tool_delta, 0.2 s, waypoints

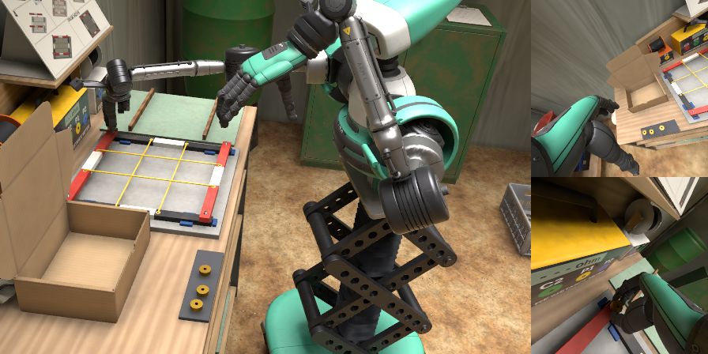R -361 780 1387, 0 100 0, -34 0 94, 16, tips 15 32 124, 24 63 125, 6 63 125, -10 43 56, -22 42 51. L 26 433 846, 0 100 0, 98 0 18, 96, tips 15 12 123, 21 -106 124, 4 -106 125, -13 -107 122, -28 -104 102. Base. Camera 1701, 5 55 83, 100 -9 0

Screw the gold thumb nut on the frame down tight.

R500500499500500499486t500500499i501500500m500500499r500500500l501499501 L500501500 B500500500
